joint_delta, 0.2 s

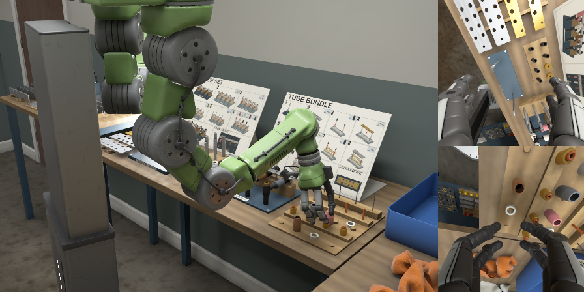R joints -9 -15 42 85 116 132 104, 476 -203 932, 15 -24 -96, 85 53 0, 32, tips 18 -24 147, 18 24 147, -18 24 147, -18 -24 147. L joints 61 -5 83 38 114 155 -132, 302 588 1069, 0 0 -100, 100 -9 0, 126, tips 18 74 147, 18 -74 147, -18 -74 147, -18 74 147. Torso joints 804. Base. Camera -263 -995 1529, 44 82 -35, 88 -48 0

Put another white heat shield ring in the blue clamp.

R499503484503512479516501t500501500i500500500m500500500r500501500 L500501499500500500500500 B500500500
